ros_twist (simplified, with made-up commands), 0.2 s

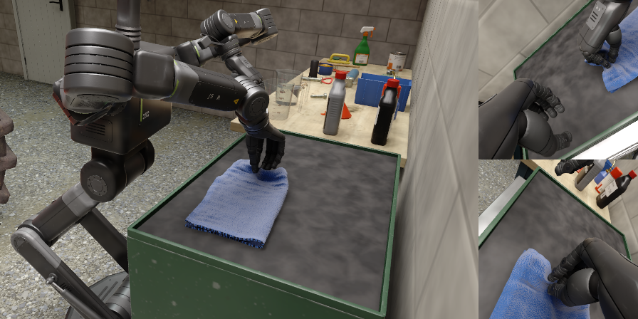R 419 -101 32, 0 1 -100, 28 96 1, 0, tips 14 36 125, 22 51 126, 2 51 126, -13 48 122, -28 49 109. L 334 49 124, -4 0 -100, -99 16 4, 30, tips 15 -24 125, 21 -69 125, 4 -70 125, -12 -70 121, -27 -72 109. Camera 581 -944 438, -22 88 -42, 96 27 7

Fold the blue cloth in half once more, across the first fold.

right_twist: {linear: {x: -0.002, y: -0.047, z: 0.125}, angular: {x: 0.00, y: 0.00, z: 0.00}}
right_gripper: {position: 0.000}
right_thumb: {thumb_x: -0.002, thumb_y: 0.006, thumb_z: -0.002}
right_index: {index_x: 0.000, index_y: 0.000, index_z: 0.000}
right_middle: {middle_x: 0.000, middle_y: 0.000, middle_z: 0.000}
right_ring: {ring_x: 0.000, ring_y: 0.000, ring_z: 0.000}
right_little: {little_x: 0.000, little_y: 0.000, little_z: 0.000}
left_twist: {linear: {x: 0.000, y: 0.000, z: 0.000}, angular: {x: 0.00, y: 0.00, z: 0.00}}
left_gripper: {position: 0.030}
left_thumb: {thumb_x: 0.000, thumb_y: 0.000, thumb_z: 0.000}
left_index: {index_x: 0.000, index_y: 0.000, index_z: 0.000}
left_middle: {middle_x: 0.000, middle_y: 0.000, middle_z: 0.000}
left_ring: {ring_x: 0.000, ring_y: 0.000, ring_z: 0.000}
left_little: {little_x: 0.000, little_y: 0.000, little_z: 0.000}
